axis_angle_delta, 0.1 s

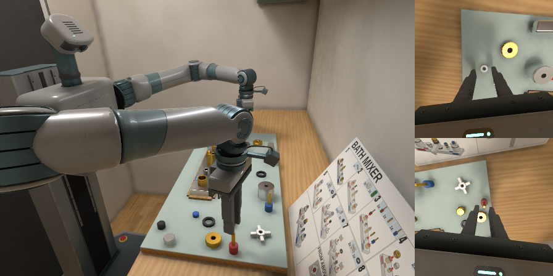R 635 -245 114, 0 0 -100, -26 -97 0, 26. L 591 438 65, 0 0 -100, 26 -97 0, 41. Base. Camera 713 -698 556, -25 87 -42, 97 25 -5

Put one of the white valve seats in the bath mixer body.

right position: 0.0 0.0 0.0
left position: 0.1 0.0 -1.8
base: 0.0 0.0 0.0
